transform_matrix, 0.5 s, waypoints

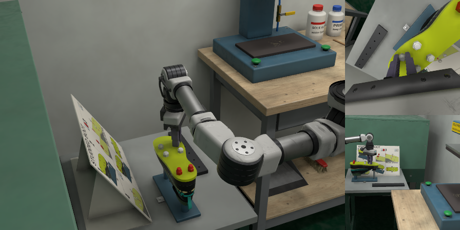R 713 108 959, 0 -1 -100, -28 96 -1, 15. Base. Camera 125 1052 1717, 46 -72 -51, -85 -52 -3
matrix: -0.960 -0.279 0.003 0.713 -0.279 0.960 -0.008 0.108 -0.001 -0.008 -1.000 0.959; gripper: 0.015
base: 0.000 0.000 0.000

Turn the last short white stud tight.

matrix: -0.997 0.070 0.011 0.713 0.070 0.998 -0.002 0.109 -0.011 -0.001 -1.000 0.959; gripper: 0.000
